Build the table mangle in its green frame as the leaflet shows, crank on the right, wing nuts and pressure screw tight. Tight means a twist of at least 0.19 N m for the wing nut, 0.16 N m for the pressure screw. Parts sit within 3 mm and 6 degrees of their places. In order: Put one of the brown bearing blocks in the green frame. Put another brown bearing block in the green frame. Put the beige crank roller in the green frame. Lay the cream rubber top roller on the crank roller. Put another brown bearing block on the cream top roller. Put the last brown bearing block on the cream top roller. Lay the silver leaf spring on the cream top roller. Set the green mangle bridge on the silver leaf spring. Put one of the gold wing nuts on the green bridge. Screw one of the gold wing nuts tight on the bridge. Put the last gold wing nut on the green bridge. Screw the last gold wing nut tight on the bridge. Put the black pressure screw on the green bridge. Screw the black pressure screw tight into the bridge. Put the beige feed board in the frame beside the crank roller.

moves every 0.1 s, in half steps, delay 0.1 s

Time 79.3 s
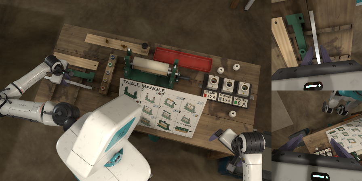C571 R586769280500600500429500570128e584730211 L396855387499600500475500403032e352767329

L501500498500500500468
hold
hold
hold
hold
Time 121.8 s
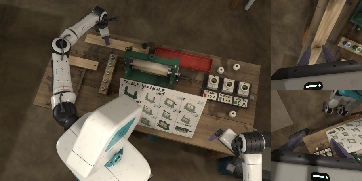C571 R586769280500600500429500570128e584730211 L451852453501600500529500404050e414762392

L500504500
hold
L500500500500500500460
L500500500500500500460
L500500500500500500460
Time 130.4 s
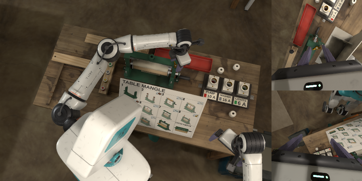C571 R586769280500600500429500570128e584730211 L546798386500600501535501406050e471737377

L514502507
L531502511
L535502497
L533502476
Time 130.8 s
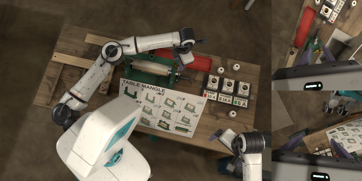C571 R586769280500600500429500570128e584730211 L550798388500600501535501406050e475738374

L521500461
L508500455
L489500459
L473500465
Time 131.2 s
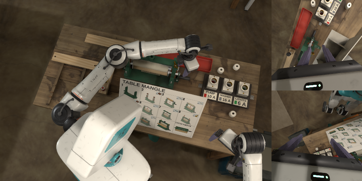C571 R586769280500600500429500570128e584730211 L554799379500600502535501406050e480738371

L458500477
L452498492
L461500512
L474502528
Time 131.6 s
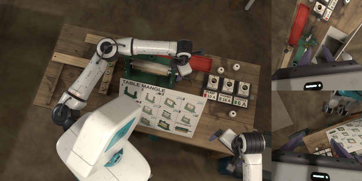C571 R586769280500600500429500570128e584730211 L545798375501600502535501406049e471736377

L497500537
L518500538
L539500528
L547502512502500501500
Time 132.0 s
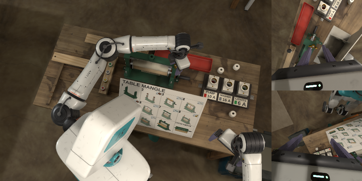C571 R586769280500600500429500570128e584730211 L546798383500600501535501406050e470737378

L543502493
L530500477
L509500465
L488500461
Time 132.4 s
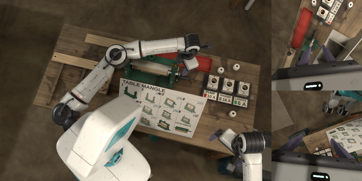C571 R586769280500600500429500570128e584730211 L553799381499600502535502406050e479739371

L469500470
L450500481
L456498502
L466500518
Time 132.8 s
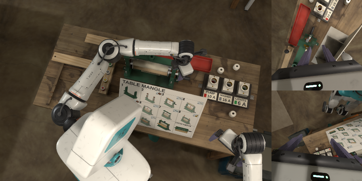C571 R586769280500600500429500570128e584730211 L547799375501600502535502406049e473737376

L482500534
L505500539
L528502533
L544502520
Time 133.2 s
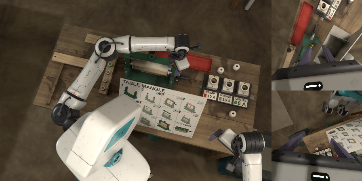C571 R586769280500600500429500570128e584730211 L545799382500600501535501406050e469737378

L545500504
L536500485
L519502472
L501502462
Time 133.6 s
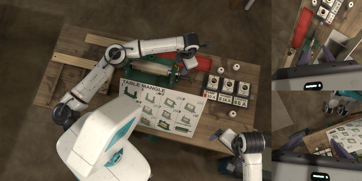C571 R586769280500600500429500570128e584730211 L553799382500600501535501406050e479739371

L480500465
L459500471
L453498491
L456500509
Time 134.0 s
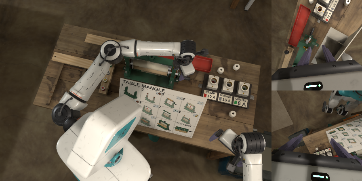C571 R586769280500600500429500570128e584730211 L548799375500600502535502406050e474738375

L473500526
L491500539
L515500536
L538502530
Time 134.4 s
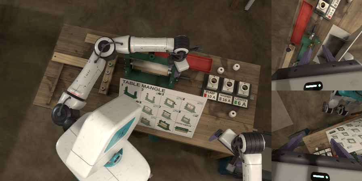C571 R586769280500600500429500570128e584730211 L544799381500600501535501406050e469737379

L544502513
L543500497
L529500481
L513502466
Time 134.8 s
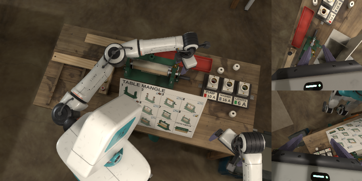C571 R586769280500600500429500570128e584730211 L553799383499600501535501406050e478739372

L491502463
L472500467
L453500481
L452498500
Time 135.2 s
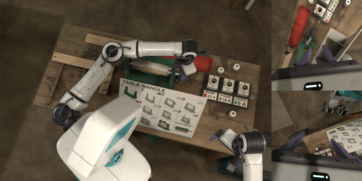C571 R586769280500600500429500570128e584730211 L550799375500600502535502406050e476738374

L465500517
L478500533
L502500537
L523500534
